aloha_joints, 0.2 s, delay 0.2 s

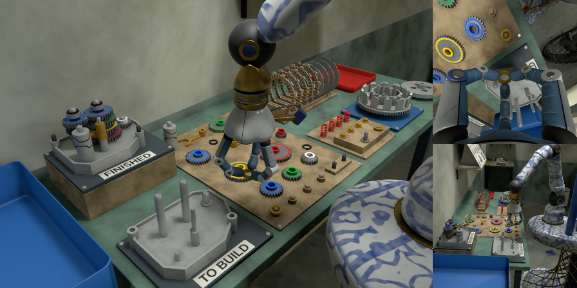R joints -34 9 17 126 -4 45 -80, 283 262 107, 1 0 -100, -70 72 -1, 20, tips 0 -19 132, 15 9 132, -15 9 132. Torso joints 498. Base. Camera -231 552 528, 79 -34 -51, -42 -91 -3
[-0.585, 0.158, 0.305, 2.198, -0.077, 0.788, -1.402, 0.14, 0.000, -0.019, 0.132, 0.015, 0.009, 0.132, -0.015, 0.009, 0.132, 0.498, 0.000, 0.000, 0.000]

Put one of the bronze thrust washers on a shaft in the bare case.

[-0.706, 0.299, 0.352, 1.906, -0.130, 0.949, -1.224, 0.04, 0.000, -0.017, 0.130, 0.012, 0.007, 0.130, -0.012, 0.007, 0.130, 0.498, 0.000, 0.000, 0.000]
